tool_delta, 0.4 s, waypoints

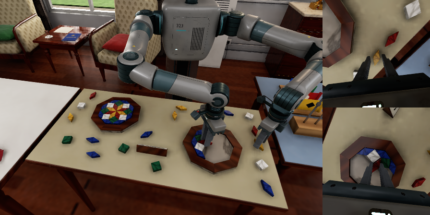R 200 652 484, 0 100 0, -26 0 97, 23. L 451 670 489, 0 100 0, 80 0 60, 41. Base. Camera 695, 0 68 73, 100 -1 0

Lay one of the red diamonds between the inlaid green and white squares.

R502500501500500500510 L499500502500500500460 B500500500
